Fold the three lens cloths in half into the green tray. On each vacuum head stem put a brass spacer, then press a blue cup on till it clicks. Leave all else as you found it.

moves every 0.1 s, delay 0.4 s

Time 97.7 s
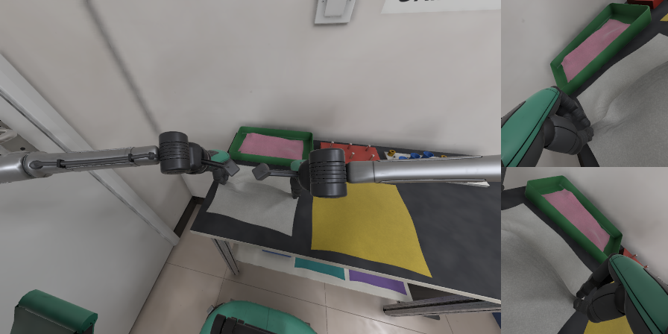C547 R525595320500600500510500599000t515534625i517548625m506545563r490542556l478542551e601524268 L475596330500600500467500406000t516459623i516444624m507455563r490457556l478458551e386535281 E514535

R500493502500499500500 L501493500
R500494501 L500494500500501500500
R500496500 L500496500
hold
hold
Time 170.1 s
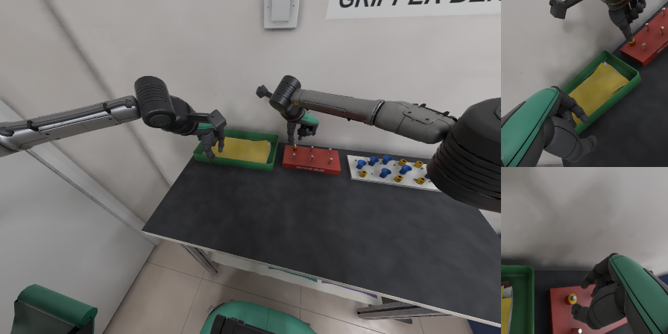C547 R535590371500600500575500566015t515526624i515568626m506543574r490540566l478539559e565531285 L472578340500600500464500407012t515473624i515434626m506457574r490460566l479461560e386531280 E514535

R518498489500503500500
R520498488500503500500
R523497486500504500500
R527498484500505500500
R530499482500505500500
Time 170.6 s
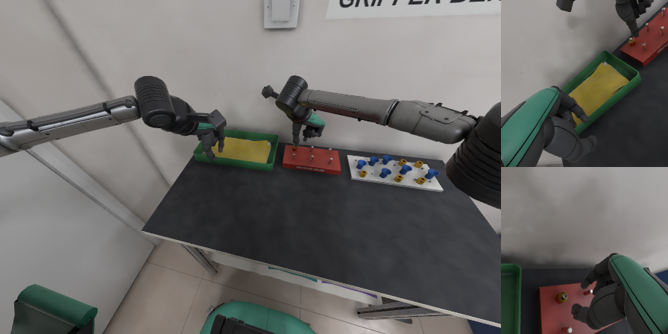C547 R539589368500600500577500564015t515526624i515568626m506543574r490540566l478539559e570531284 L472578340500600500464500407012t515473624i515434626m506457574r490460566l479461560e386531280 E514535

R532501481499506500500
R534501480499507500500
R535502479500507500500
R535502479500507500500
R533503480499506500500
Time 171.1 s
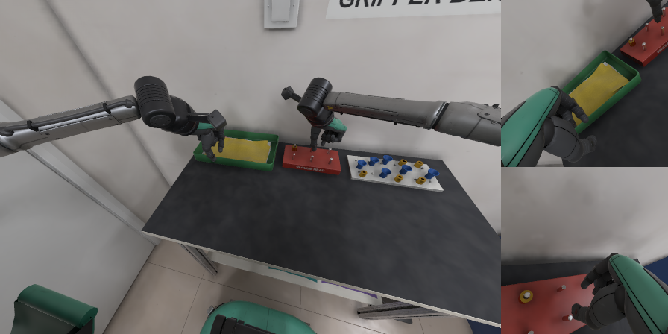C547 R553589360500600501582499557015t515526624i515568626m506543574r490540566l478539559e584529279 L472578340500600500464500407012t515473624i515434626m506457574r490460566l479461560e386531280 E514535

R530503482499505500500
R527504483500504500500
R524504485
R520505487
R517505490
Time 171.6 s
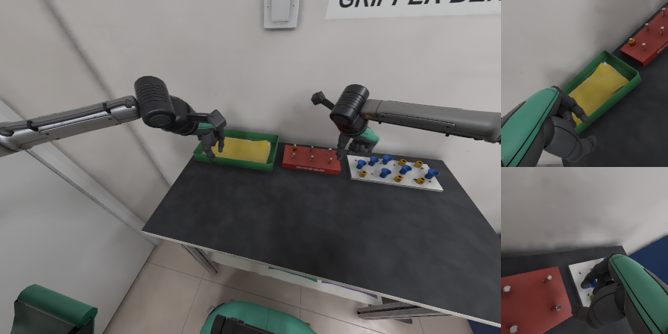C547 R571590350500600500588500547015t515526624i515568626m506543574r490540566l478539559e598528271 L472578341500600500464500407012t515473624i515434626m506457574r490460566l479461560e386531280 E514535

R515507491
R513507492
R507505495
hold
R500500500
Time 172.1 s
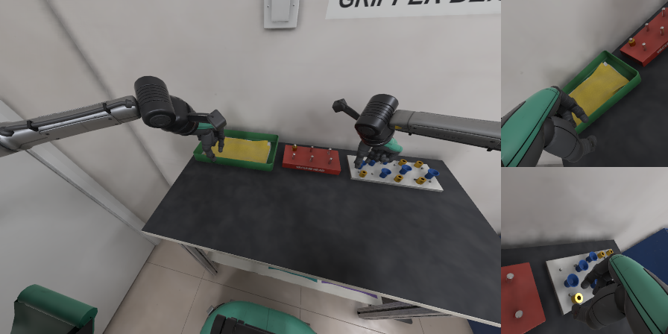C547 R582593343500600501589500545015t515526624i515568626m506543574r490540566l478539559e607529263 L472578341500600500464500407012t515473624i515434626m506457574r490460566l479461560e386531280 E514535

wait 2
R500501500500501500500
R499503500499501500500
R499506500
R500507500
R500508500
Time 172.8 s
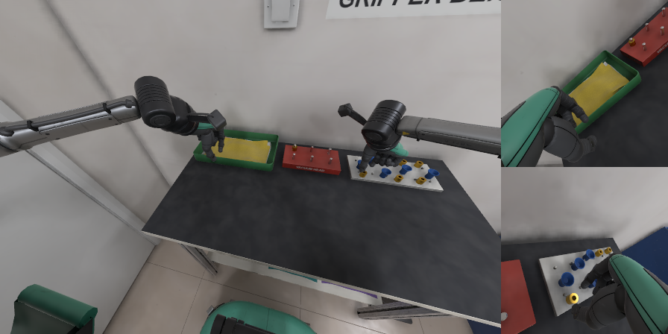C547 R585595342500600500589500545015t515526624i515568626m506543574r490540566l478539559e609530260 L472578340500600500464500407012t515473624i515434626m506457574r490460566l479461560e386531280 E514535

R500509500
R500509499
R500507500
R500506500
R500505500
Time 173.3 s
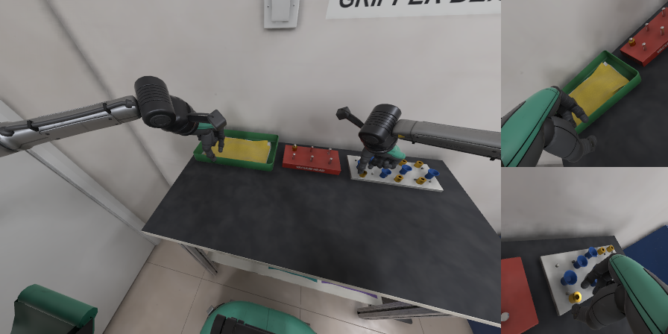C547 R584598342500600500590500544015t515526624i515568626m506543574r490540566l478539559e608531261 L472578340500600500464500407012t515473624i515434626m506457574r490460566l479461560e386531280 E514535

hold
hold
Rt500503500i500497500
Rt500505500i500494500
Rt500505500
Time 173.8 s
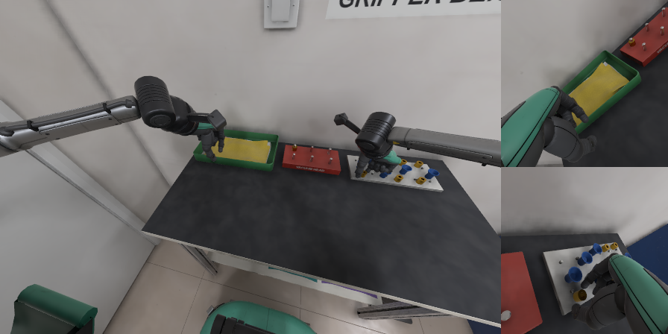C547 R584602342500600500590500544015t515526624i515568626m506543574r490540566l478539559e608532261 L472578340500600500464500407012t515473624i515434626m506457574r490460566l479461560e386531280 E514535

Rt500505500i501494500
Rt500504500i501494500
Rt500505500i501494500
Rt500503499i500496499
Rt501510497i501490496m500500498r500500498l501500499
